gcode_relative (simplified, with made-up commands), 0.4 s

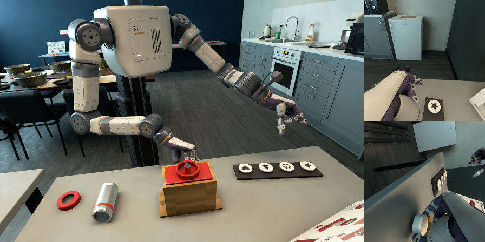R 476 -110 26, 56 -26 -79, 42 91 0, 21, tips 17 22 124, 15 72 125, 6 43 66, -10 40 58, -21 40 53. L 686 191 169, 58 -16 -80, -26 -97 0, 72, tips 15 12 123, 15 -106 124, 6 -43 74, -10 -40 66, -21 -39 60. Base. Camera 874 -459 509, -69 56 -46, 66 75 -6

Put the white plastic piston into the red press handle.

T1 G91 G1 X-5.9 Y1.8 Z84.4 A1.1 B-0.1 C3.0 S7.0
T1 M100 (thumb) -0.1 4.9 -1.0
T1 M100 (index) 0.9 -4.9 -0.8
T1 M100 (middle) 0.0 1.0 -0.9
T1 M100 (ring) -0.9 1.8 -0.7
T1 M100 (little) -0.3 0.9 -1.0
T2 G91 G1 X0.0 Y0.0 Z0.0 A0.0 B0.0 C0.0 S71.4
